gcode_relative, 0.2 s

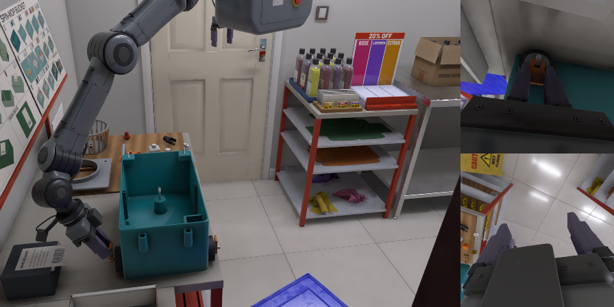R 502 -328 343, 0 0 -100, 0 -100 0, 94. L -104 694 77, -26 -39 -88, 83 -56 0, 25. Base. Camera -860 1056 795, 60 -65 -48, -72 -69 4

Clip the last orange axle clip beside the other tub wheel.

T2 G91 G1 X0.3 Y-0.3 Z-4.2 A0.0 B0.0 C0.0 S12.9
